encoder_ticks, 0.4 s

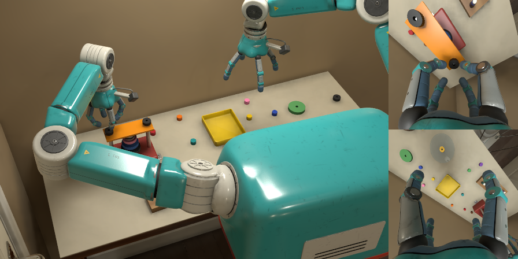R joints 143 24 -118 80 -27 71 146, 419 12 305, 0 0 -100, 0 100 0, 126, tips 0 -73 123, 72 0 123, 0 72 123, -72 0 123. L joints 69 85 -54 101 -81 97 -134, 441 422 211, 0 0 -100, -98 -21 0, 38, tips 0 25 123, 26 0 123, 0 -26 123, -26 0 123. Torso joints 409. Base. Camera -634 479 1230, 68 -19 -71, -28 -96 0
3673,2324,702,2955,1735,2860,3707,126,0,-73,123,72,0,123,0,72,123,-72,0,123,2837,3013,1437,3196,1128,3152,522,38,0,25,123,26,0,123,0,-26,123,-26,0,123,409,0,0,2048

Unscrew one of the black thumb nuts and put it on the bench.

3673,2325,702,2955,1735,2860,3707,126,0,-73,123,72,0,123,0,72,123,-72,0,123,2789,3008,1429,3208,1105,3105,403,38,0,25,124,26,0,123,0,-26,123,-26,0,123,409,0,0,2048
